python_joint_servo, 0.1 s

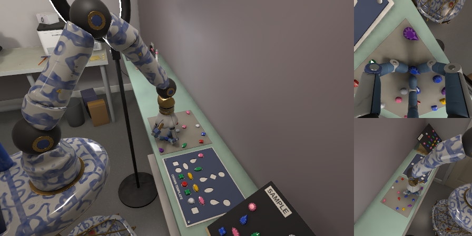R joints 2 33 -7 115 7 33 -99, 472 -56 843, -1 0 -100, 7 100 0, 23, tips 0 -20 132, 17 10 133, -17 9 132. Torso joints 524. Base. Camera 43 -568 1467, 55 58 -60, 73 -68 1
arm.servo_j([0.030, 0.575, -0.124, 2.005, 0.117, 0.575, -1.733])
arm.gripper.move(0.023)
arm.move_thumb(0.000, -0.020, 0.132)
arm.move_index(0.017, 0.010, 0.133)
arm.move_middle(-0.017, 0.009, 0.132)
torso.move(0.524)
base.move(0.000, 0.000, 0.000)

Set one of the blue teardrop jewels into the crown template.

arm.gripper.move(0.017)
arm.move_thumb(0.000, -0.015, 0.132)
arm.move_index(0.013, 0.008, 0.132)
arm.move_middle(-0.013, 0.007, 0.132)
